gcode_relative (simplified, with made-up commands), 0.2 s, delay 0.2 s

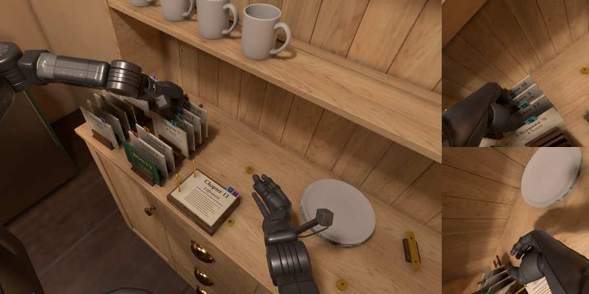R 559 -90 161, 22 97 6, 70 -11 -71, 19, tips 15 30 124, 21 64 125, 4 64 125, -12 64 121, -28 66 110. L 538 241 154, 9 2 -100, -98 -16 -9, 0, tips 15 -39 124, 16 -54 126, 7 -45 63, -10 -42 56, -22 -41 51. Base. Camera 219 -300 726, 45 47 -76, 75 -66 3

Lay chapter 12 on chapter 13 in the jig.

T1 G91 G1 X-18.0 Y2.5 Z2.9 A-0.6 B0.7 C4.8 S19.3
T2 G91 G1 X-0.2 Y-1.2 Z0.4
